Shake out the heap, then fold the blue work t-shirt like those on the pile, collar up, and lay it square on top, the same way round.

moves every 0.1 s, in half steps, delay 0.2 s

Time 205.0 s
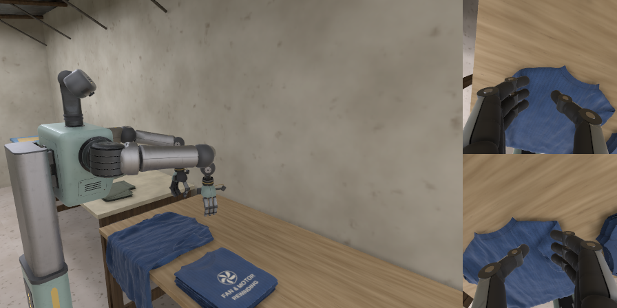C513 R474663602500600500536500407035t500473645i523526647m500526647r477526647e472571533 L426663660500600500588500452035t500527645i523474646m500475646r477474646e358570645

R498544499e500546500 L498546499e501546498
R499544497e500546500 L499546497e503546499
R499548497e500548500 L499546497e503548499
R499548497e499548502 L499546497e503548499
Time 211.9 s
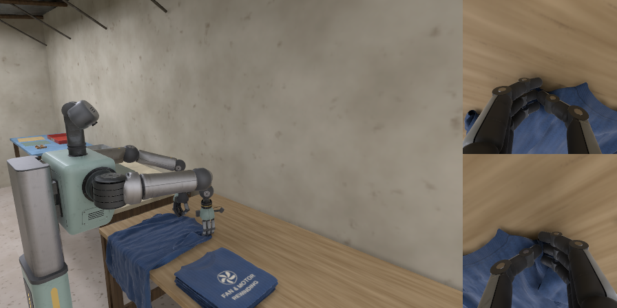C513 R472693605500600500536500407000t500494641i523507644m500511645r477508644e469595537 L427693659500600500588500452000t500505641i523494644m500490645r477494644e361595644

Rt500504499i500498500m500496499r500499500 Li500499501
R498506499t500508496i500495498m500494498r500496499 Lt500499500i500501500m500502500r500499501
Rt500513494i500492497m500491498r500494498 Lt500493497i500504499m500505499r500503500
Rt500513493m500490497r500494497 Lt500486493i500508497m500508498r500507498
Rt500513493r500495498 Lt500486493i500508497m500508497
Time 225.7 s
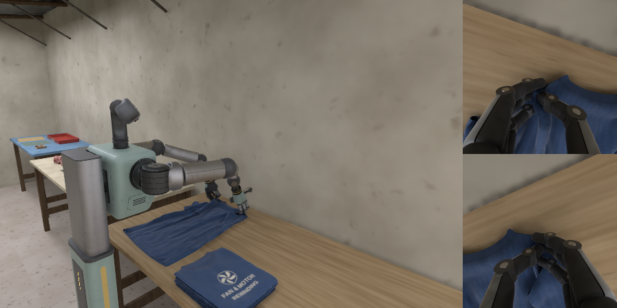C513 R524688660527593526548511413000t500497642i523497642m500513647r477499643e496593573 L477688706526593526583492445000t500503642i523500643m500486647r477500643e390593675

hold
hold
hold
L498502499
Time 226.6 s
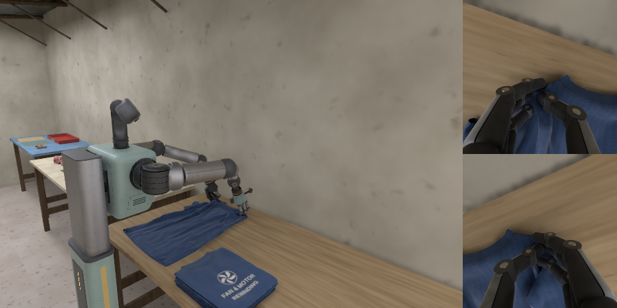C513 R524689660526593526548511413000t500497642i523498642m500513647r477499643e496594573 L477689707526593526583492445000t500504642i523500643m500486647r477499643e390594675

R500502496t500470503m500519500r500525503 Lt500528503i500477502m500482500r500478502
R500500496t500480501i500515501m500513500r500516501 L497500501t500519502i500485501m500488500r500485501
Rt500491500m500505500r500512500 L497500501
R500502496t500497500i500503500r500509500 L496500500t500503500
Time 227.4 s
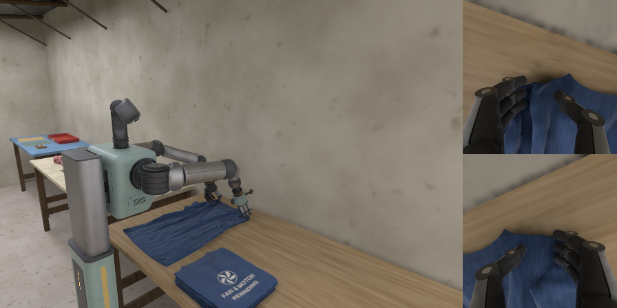C513 R525690659526593526548511413044t500468645i523530647m500530647r477532646e496594572 L476690708526593526583492445045t500532645i523470647m500470646r477470647e389594675

R500480496r500497500 L496480500
R500470496r500496500 L495472497
R496466494 L493466497
R493462490498496499500 L486462498502502501500
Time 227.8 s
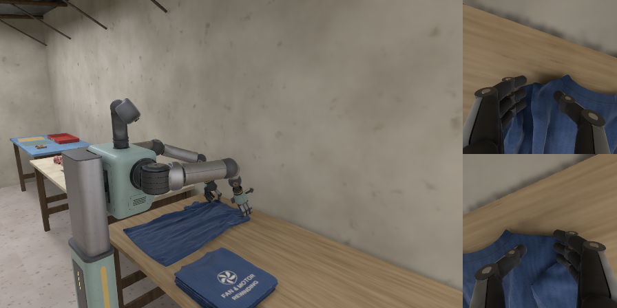C513 R525686659527593526548511413044t500468645i523531647m500530647r477533647e497592571 L475686708526593526583492445044t500532645i523470647m500470646r477470647e388591676

R492460485497492496500r500499500 L476460500502504501500
R488446474497486496500 L462448502501508503500
R483434466495482496500 L449434500503510504500
R479432459494482495500 L439432498503512504500
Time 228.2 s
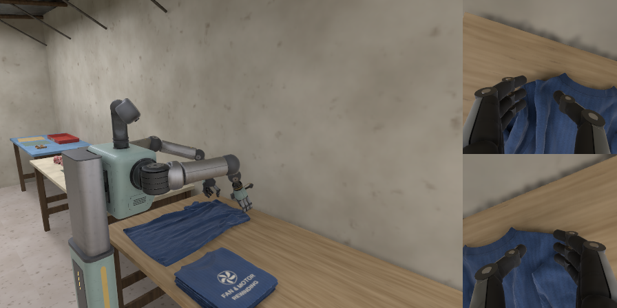C513 R524677656527593526551509415044t500468645i523531647m500530647r477531647e501585567 L472677708526593527582493443045t500532645i523470647m500470646r477470647e382585680

R477436454492484498500 L432436499499512506500
R476444451493486501500 L430444498498510508500
R478448448493486501500 L428448497498510508500
R477452441491486500500 L421452494498512508500
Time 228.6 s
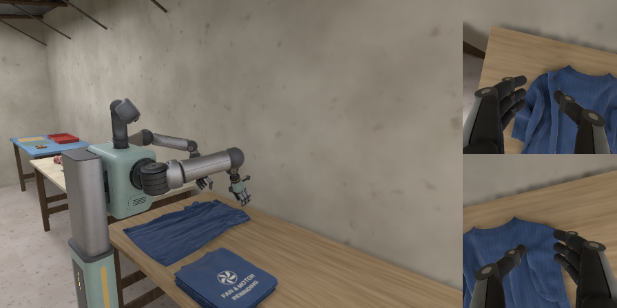C513 R520663648525593526562505422044t500468645i523531647m500530647r477531647e505575558 L458663709526593525577496437045t500532645i523470647m500470646r477470647e368576684

R475458440491488500500 L418458495499510506500
R478470452493492501500 L434472495497508505500
R486480465496494500500 L452482495498506504500
R494492480497496501500 L475492497
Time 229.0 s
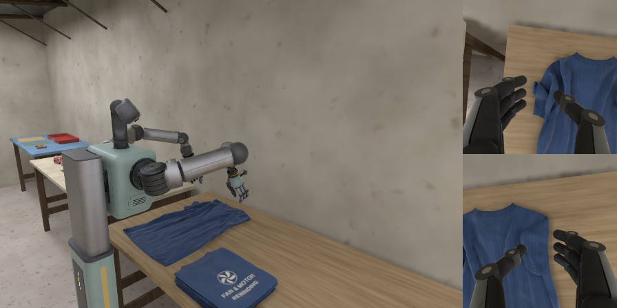C513 R514653636523595523569501428044t500468645i523531647m500530647r477531647e508569549 L442653708523594523572499431045t500532645i523470647m500470646r477470647e353571686

L490498498499500502500
hold
hold
R494514504496500503500t500502500i500498500m500498500r500498500 L502512496498500504500t500502500i500498500m500498500r500498500
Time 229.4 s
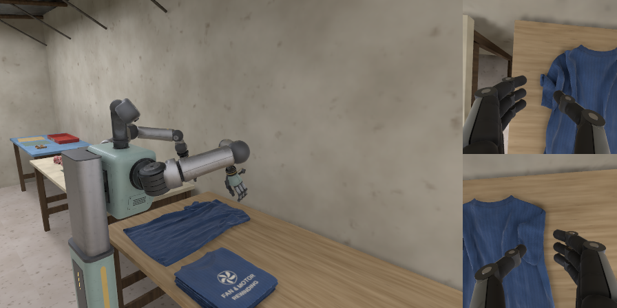C513 R513651633522595522571500430044t500468645i523531647m500530647r477531647e508568547 L437651708522595522571500430045t500532645i523470647m500470646r477470647e350570686

R487526509496500505500t500501500i500499500m500499500r500499500 L501526494496500505500
R482542516492500507500t500506499i500497500m500497500r500497500e486512540 L502542492492500507500
R479552521489500510500t500501500i500499500m500499500r500499500e476508555 L502552492489500510500
R476554524488500512500t500501500i500499500m500499500e473512558 L502554490488500512500
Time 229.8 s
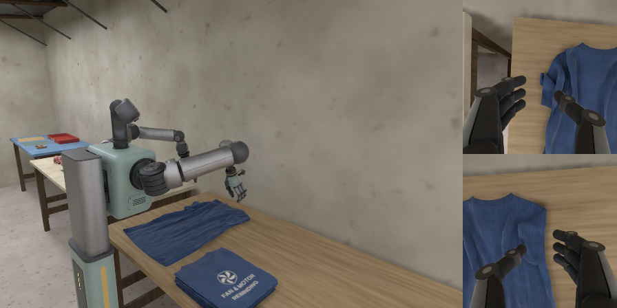C513 R512655634519596520571500429042t500469645i523530647m500529647r477530647e507569552 L438655707519596519571500430047t500533645i523468647m500468646r477468647e353572686

R476556522488500512500t500509498i500495499m500495499r500495499 L502556490490500513500
R476556522488500512500t500501500i500499500m500498500r500499500 L503556488490500513500
R476556522489500510500t500503500i500498500m500498500r500498500 L503556488489500510500
R476554524490500511500t500497501 L501556487489500510500
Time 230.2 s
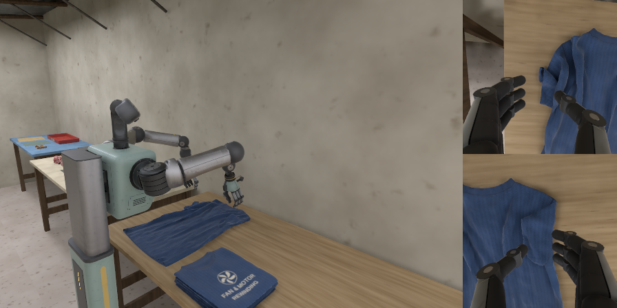C513 R507667640510599510571500429034t500474644i523526646m500526646r477527646e501574564 L438667705510599511571500430048t500533645i523468647m500468646r477468647e363577685

R476556524490500511500t500498501 L501554489488500512500
R483544518491500509500 L503544493491500509500
R486532511493500506500 L502532492495500506500
R491516505496500503500m500501500 L501516494
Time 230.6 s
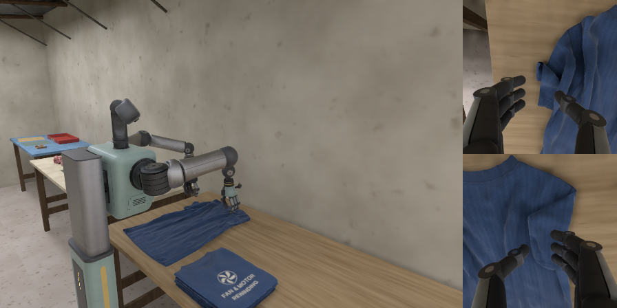C513 R502679645502600502571500430035t500473645i523526646m500526646r477526646e494582575 L439678702502600502571500430048t500533645i523468647m500468646r477468647e371583683

hold
L498500499500500500500
hold
Lt500499500i500502500m500501500r500502500
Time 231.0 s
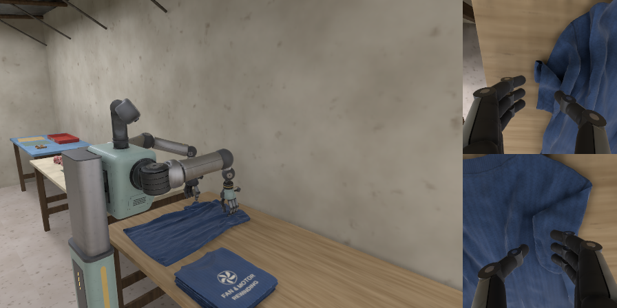C513 R500682646500600500571500430036t500472645i523526646m500526646r477526646e492584578 L439682702500600500571500430048t500533645i523468647m500468646r477468647e373584683

R499502497 L502504501t500498500r500501500
R497504496 L504508502t500491498i500505499m500504499r500505499
R497508496 L505510503t500498500i500502500m500503500r500502500
R497508496 L505510503t500495499i500504499m500503500r500503499
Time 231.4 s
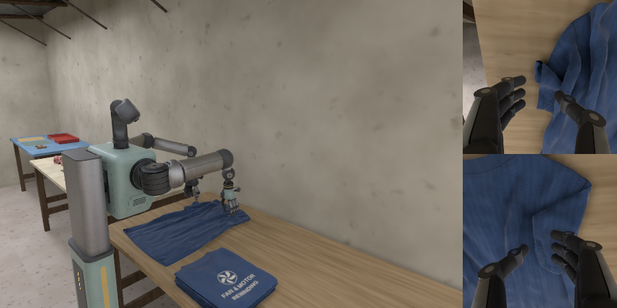C513 R501682646500600500571500429036t500472645i523526646m500526646r477526646e492584577 L439682702500600500571500430046t500532645i523470647m500468646r477469647e374584683

R497508496 L503510504t500502501i500499500m500500501r500500501
R497508496 L501510503i500499500
R496508498 L504510502r500499500
R496508498 L504510502
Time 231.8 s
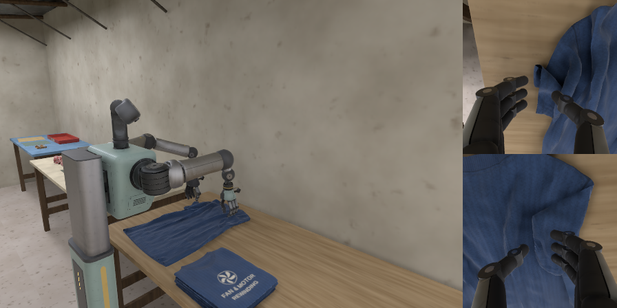C513 R500683646500600500571500429036t500472645i523526646m500526646r477526646e492585577 L441684703500600500571500430040t500529644i523472646m500471647r477471647e375586682

R497510496 L502512501
R497512496 L502512501
R497512496 L502512501
R497510496503500499500 L500510500
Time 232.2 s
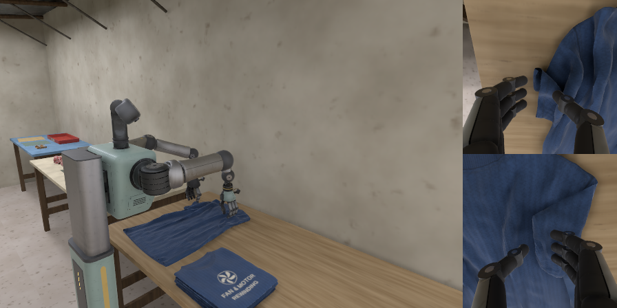C513 R500685645500600500571500429036t500472645i523526646m500526646r477526646e492586578 L441686704500600500571500430042t500530645i523471646m500470647r477471646e377587682

R499510497 L500512500
R499510497 L501512498
R498512499 L499512497
R498512499 L498512499
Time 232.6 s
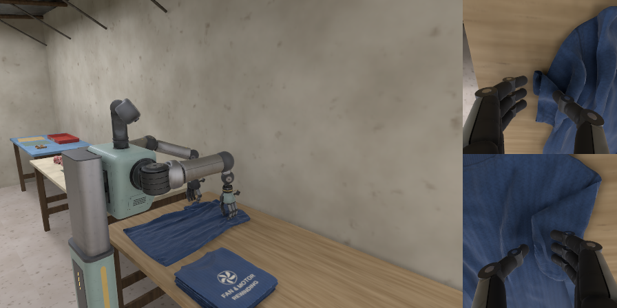C513 R500687645500600501571500429036t500472645i523526646m500526646r477526646e493587577 L442689704500600500571500430042t500530645i523471646m500470647r477471646e378589681

R498512499 L498512499
R499510497 L499512497
R499512497 L499512497
R499512497 L499512497
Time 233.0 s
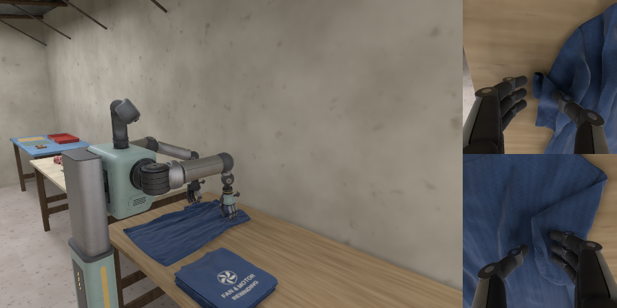C513 R500690645500600501571500430036t500472645i523526646m500526646r477526646e492589577 L442691704500600500571500430042t500530645i523471646m500470647r477471646e378590681

R498510499 L499510497
hold
Ri500501500
Lt500502501
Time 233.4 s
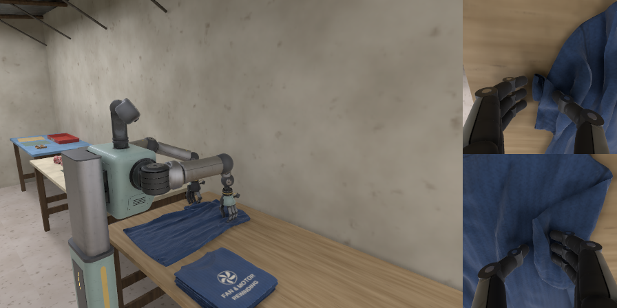C513 R500691645501600501571500429036t500472645i523525646m500526646r477526646e492590578 L442692704500600500571500430041t500529644i523471646m500470647r477471646e379590681

hold
R499502497i500501501 Lt500499500i500503500m500504499r500503500
R499500497 Lt500498500i500501500m500502499r500501500
R499498497t500502499i500498500m500497500r500498500 Lt500494499i500503500m500504499r500503500
Rt500505499i500499500m500498500 Lt500498500m500502500
Rt500502500i500499500m500499500r500499500 Lt500501500i500500501m500499500r500500501
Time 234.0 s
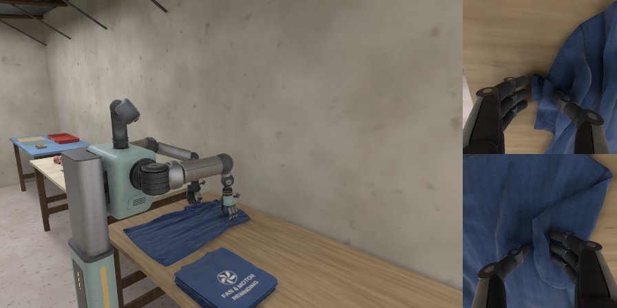C513 R500691645501600501571500430035t500473645i523525647m500526646r477526646e492589578 L442692704501600500571499430037t500528644i523473646m500473646r477473646e379591681

Rt500502500i500499500m500499500r500499500 Lt500495500i500503500m500502500r500503500
Rt500507498i500496499m500496499r500496499 Lt500501501i500501500m500500501r500501500
Rt500501500i500499500m500499500r500499500 Lm500500501
Rt500498500 Lt500495499i500504499m500502499r500504499
Lt500489497i500507498m500506498r500507498
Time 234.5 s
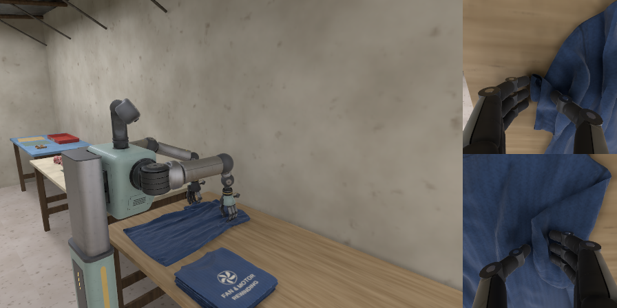C513 R500691645500600501571500429027t500478644i523523646m500523646r477523646e492589577 L442692704501600500571499430035t500527644i523475647m500474646r477475646e379591681

Lt500485496i500509498m500508498r500508498
Rt500499501 Lt500487497m500507499r500507499
Rt500502500i500498500m500498500r500498500 Lt500491497i500506499m500506499r500506499
Rt500503500m500499500r500499500 Lt500494499i500505500m500505500r500505500
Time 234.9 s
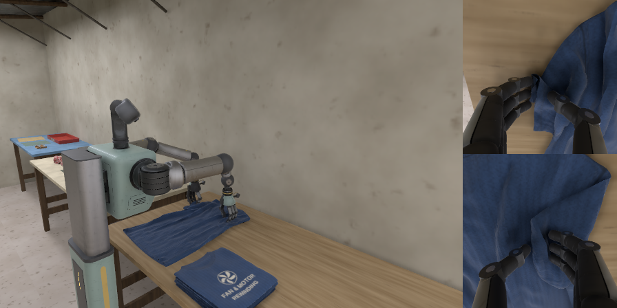C513 R500691645500600501571500429030t500475644i523523646m500523646r477523646e492589577 L442693704500600500571500430019t500517641i523482645m500480645r477481645e379591681

Rt500501500i500499500 Lt500498501i500503500m500503500r500503500
R498502499t500502500i500499500m500499500r500499500 Lt500502502i500500501m500501501r500500501
Rt500506498i500497499m500497499r500497499 Lt500502502i500501501m500501501r500500501
Rt500502500i500498500m500498500r500498500 Lt500503502i500500501
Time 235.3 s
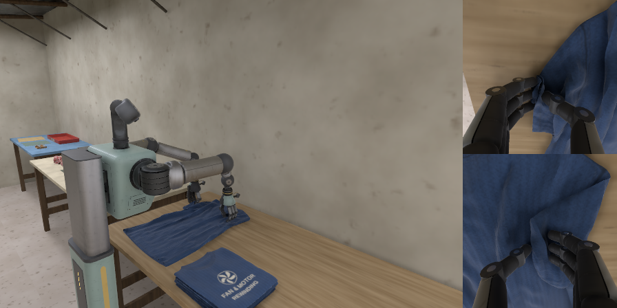C513 R500691645500600501571500429027t500477645i523522646m500522646r477522646e492589577 L442693704500600500571500430010t500512641i523487645m500484645r477486645e379591681

Rt500501500i500499500m500499500r500499500 Lt500503502
Rt500506499i500497500m500497500r500497500 Lt500504502m500500501
Rt500513495i500494498m500494498r500494498 Lt500504502m500499500
Rt500514495i500492498m500493498r500492498 Li500499500r500499500
Rt500511496i500493498m500493498r500493498 Lt500501501i500501500m500501499r500501500
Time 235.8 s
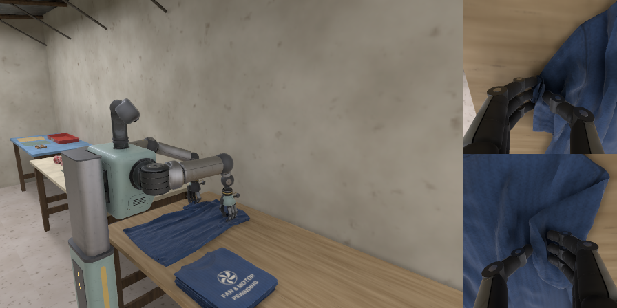C513 R500691645500600501571500429020t500482644i523519646m500519646r477519646e492589578 L442693704500600500571500430011t500513642i523487646m500484646r477486646e379591681

Ri500495499 Lt500498500i500503499m500503499r500503499
Rt500505499i500496500m500495500r500496500 Lt500494499i500505499m500505499r500505499
Ri500496500 Lt500491497i500506498m500506498r500506498
Rt500504499m500495499r500497500 Li500505498m500506498r500506498
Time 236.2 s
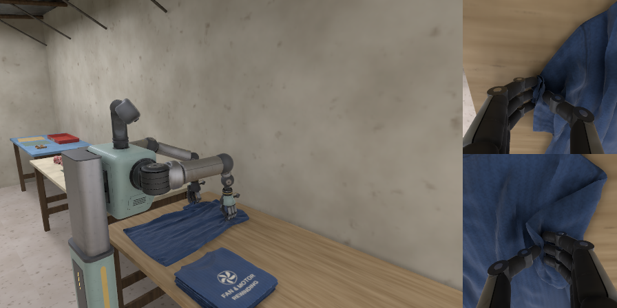C513 R500691645500600501571500429002t500493640i523512644m500513644r477512644e492589578 L442693704500600500571500430009t500512642i523488645m500485645r477487645e379591681

Rt500505499i500496500m500494499r500496500 Lt500492497i500505499m500506498r500505499
Ri500497499
Rt500506498i500496499m500493498r500497499 Lm500507499
Rt500506498i500496499m500492498r500497499 Lt500493498r500503500
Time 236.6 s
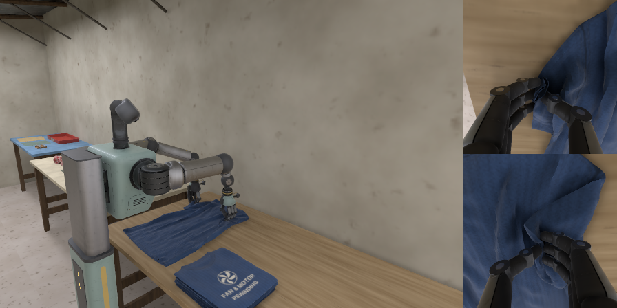C513 R500691645500600501571500429001t500494640i523509645m500513646r477509644e492589578 L442693704500600500571500430003t500508641i523493644m500487645r477492644e379591681

Li500502499m500508498
Rt500506497 Lr500503499
Rt500507497i500497499m500491497r500498500 Lt500492497i500503500m500509498r500503499
hold
Li500502500m500509497r500503499
Rt500507497m500490497r500498500 Lt500491496i500502499m500510497r500503499
hold
R501496498501500503500i500497499 L495502502498500499500r500503499
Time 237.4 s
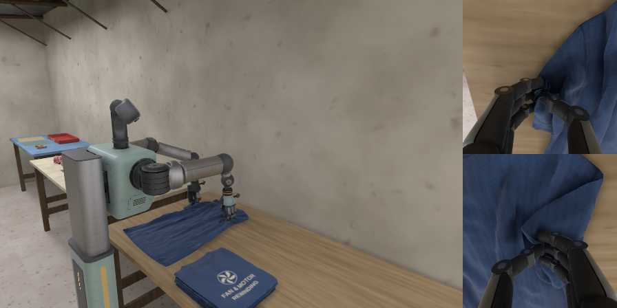C513 R500691645500600501571500429000t500495641i523506644m500513647r477505644e492589578 L442693704500600500571500430003t500507642i523497644m500487647r477495644e379591681

R503486495503500504500t500508496r500498499 L492500503
R506476492505500504500m500489496 L489494504497500496500
R508470488507500508500 L489488504496500494500
R510466487508500511500i500498500 L489486506494500493500
R510466487507500510500 L489486506494502495500i500502500
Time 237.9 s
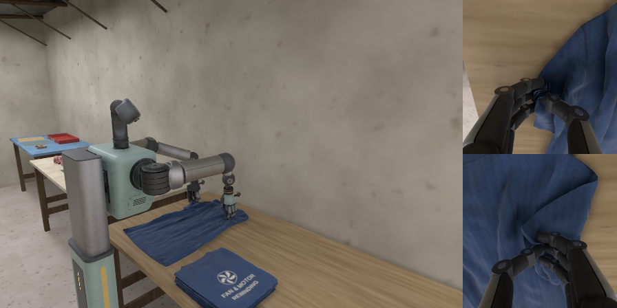C513 R501687644497600503571504430000t500496641i523505644m500513647r477503644e496587573 L441691705502600498571498430002t500507642i523497644m500487647r477496644e375590682

R510472489506500507500 L490488507495500496500
R506478492506500507500 L492490503495500496500t500491496m500511496r500502499
R503486495i500498499 L496494500
Lr500503499
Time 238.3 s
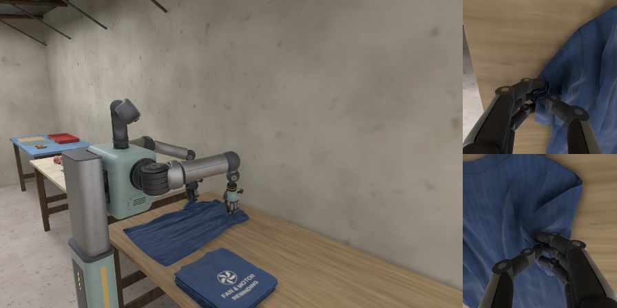C513 R503681642491599509570512430000t500496641i523504644m500513647r477503643e501584566 L439689706505600494571492430002t500507642i523498644m500487647r477496644e371589684

hold
hold
hold
hold
R497502496
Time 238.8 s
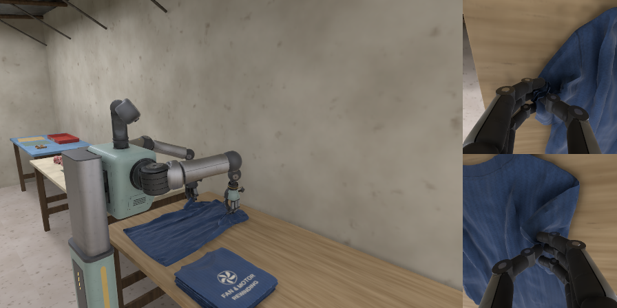C513 R503679642490599509570514430000t500496641i523504644m500513647r477503643e501583566 L439688707506600493570491430002t500506642i523499644m500487647r477497644e371589684

hold
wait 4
R506498492 L496500500
R511492485502500501500 L494498504499500497500
R522488477504500502500 L490498507497500496500
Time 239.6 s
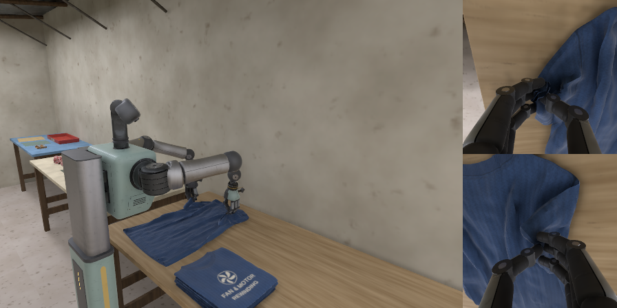C513 R503679642490599509570514430000t500496641i523504644m500513647r477503643e501583565 L439688707506600493570491429002t500506642i523499644m500487647r477497644e371589684

R529488472505500504500 L489498508495500496500
R531490468505500504500 L489498510495498496500
R531492468505500504500 L488500512496498494500
R531496468505500504500 L486500511496500494500
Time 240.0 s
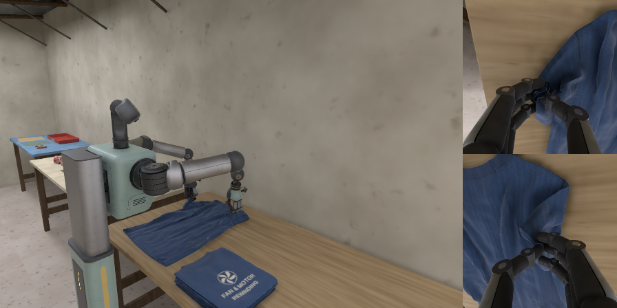C513 R508677637488599512570517431000t500496641i523504644m500513647r477503643e506582558 L437688708509599491570487430002t500506642i523499644m500487647r477497644e368589685

R532500469505500504500 L487500509495500496500
R533504467 L489500510495500496500
R533510467502500501500 L489502510495500496500
R530516470502500501500 L489502510497500496500
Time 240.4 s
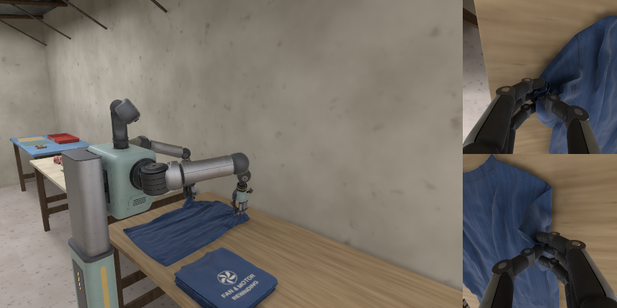C513 R515676630485598515569521431000t500496641i523504644m500513647r477503643e509582550 L435687711512598488570483431002t500506642i523499644m500487647r477497644e365589685

R527520471501500503500 L489500508497500496500
R526524473 L492500507
R525528474502500501500 L491502509499500497500
R524530476 L490504507497500496500
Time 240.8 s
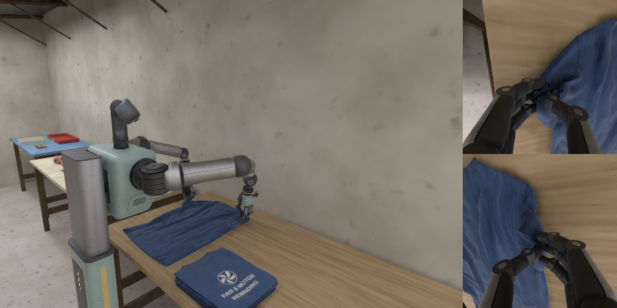C513 R522680624484597516569523431000t500496641i523504644m500513647r477503643e511584545 L433687713515598485570479431002t500506642i523499644m500487647r477497644e363590686

R524530476502500501500 L490502507
R517526482 L496502505
R510520487 L496502503498500499500
R505510494
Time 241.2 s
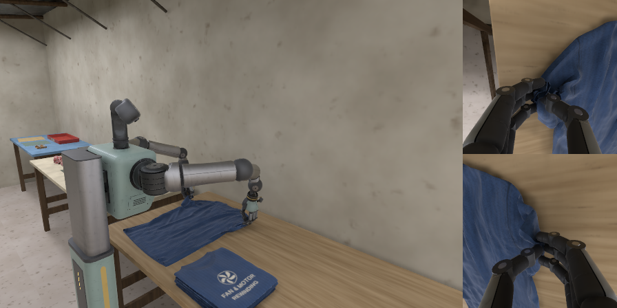C513 R527686619483597517569524432000t500496641i523504644m500513647r477503643e512587543 L431688715517597484569477432002t500506642i523499644m500487647r477497644e363590686

hold
hold
hold
hold
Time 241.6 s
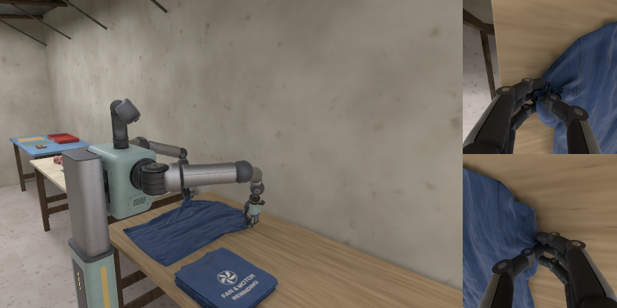C513 R528688618483597517569524432000t500496641i523504644m500513647r477503643e512588542 L431688716517597483569476432002t500506642i523499644m500487647r477497644e363590686

hold
hold
R498500499
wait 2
R501500498 L497500501
R504502495 L495500502
R505502494 L493502506
R506502492 L493502506
R506502492 L493502506
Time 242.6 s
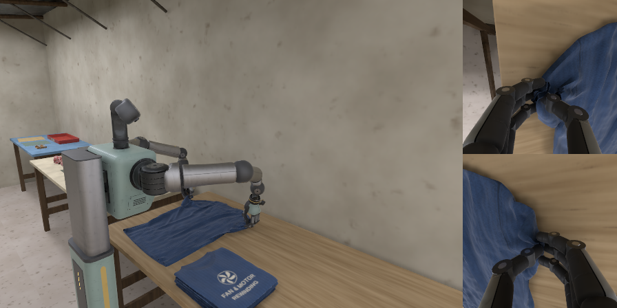C513 R529688617483597517569524432000t500496641i523504644m500513647r477503643e512588542 L431688716517597483569476432002t500506642i523499644m500487647r477497644e363590686

R505502494 L493502506
R505500494 L493502506
R505500494 L493502506
R508502493 L492500507
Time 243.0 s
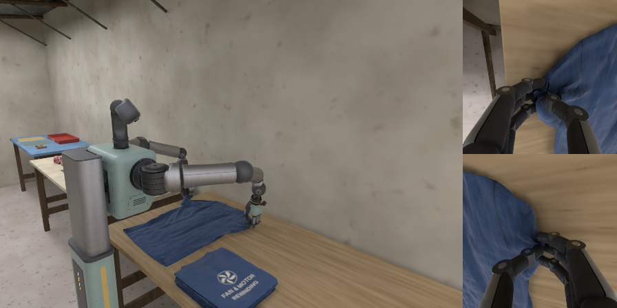C513 R531688616483597517569524432000t500496641i523504644m500513647r477503643e512588542 L429688718517597483569476432002t500506642i523499644m500487647r477497644e363591686

R508502493 L492500507
R507502494 L493502506
R505502494 L493502506
R505502494 L493502506
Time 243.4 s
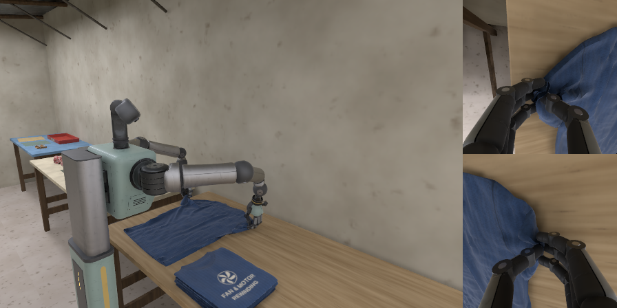C513 R532688615483597517569524432000t500496641i523504644m500513647r477503643e512588541 L428688720517597483569476432002t500506642i523499644m500487647r477497644e363591686

R506502492 L493500506
R505500494 L493500506
R505500494 L493500506
R505500494 L493502506
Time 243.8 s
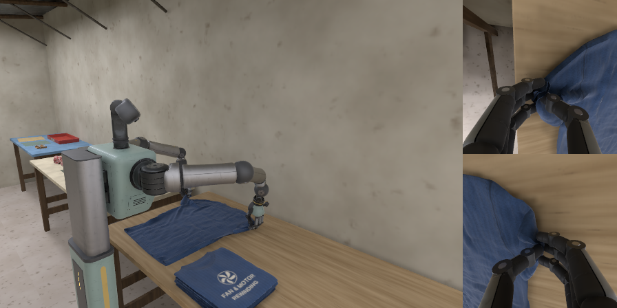C513 R534688614483597517569524432000t500496641i523504644m500513647r477503643e513588541 L427689721517597483569476432002t500506642i523499644m500487647r477497644e363591686

R508502493 L493502506
R508502493 L493502506
R506502492 L490502507
R505502494
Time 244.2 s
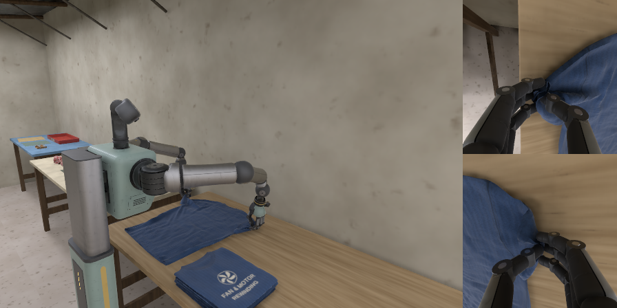C513 R536688613483597517569524432000t500496641i523504644m500513647r477503643e513588541 L426689723517597483569476432002t500506642i523499644m500487647r477498644e363591686

R502500496
L498500499
hold
hold
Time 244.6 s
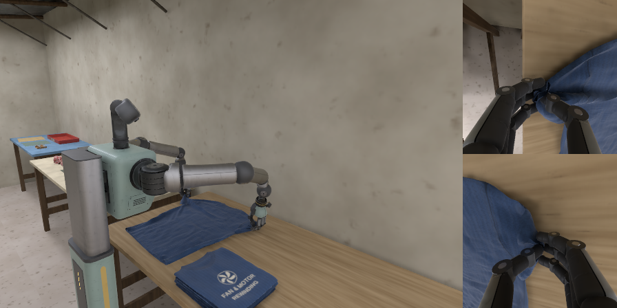C513 R536688612483597517569524432000t500496641i523504644m500513647r477503643e513588540 L425689724517597483569476432002t500506642i523499644m500487647r477498644e363591686

hold
L503492493503500499500
L509482486506500501500
L517470477508500502500
L524464472508500502500
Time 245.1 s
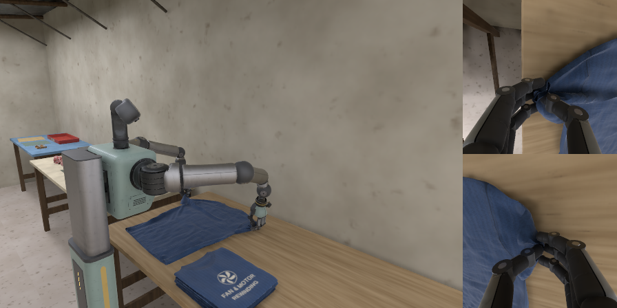C513 R536688612483597517569524432000t500496641i523504644m500513647r477503643e513588540 L426687723517597485569477432002t500506642i523499644m500487647r477498644e362590686

L528464469508500502500
L529466467510500502500
L530466463510500502500
L531470462510500502500t500491496
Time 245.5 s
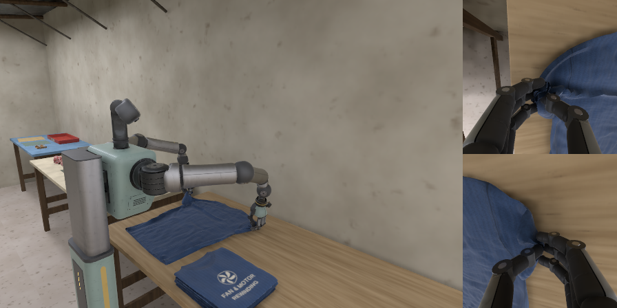C513 R537688612483597517569524432000t500496641i523504644m500513647r477503643e513588540 L432679717515598492570483430002t500506642i523499644m500487647r477498644e360585686

L534474461510500502500
L533476462512498503500
L536476462511498505500t500490495i500501499m500512496
L536480462511500505500e538478489
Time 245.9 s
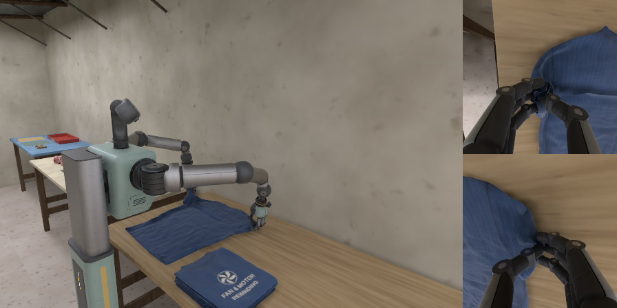C513 R537688612483597517569524432000t500496641i523504644m500513647r477503643e513588540 L439673709513599500570491429002t500506642i523499644m500486647r477498644e363581686

L537484460511500505500
L535486459513498506500i500501500
L537492458511498505500
L539496459511500505500
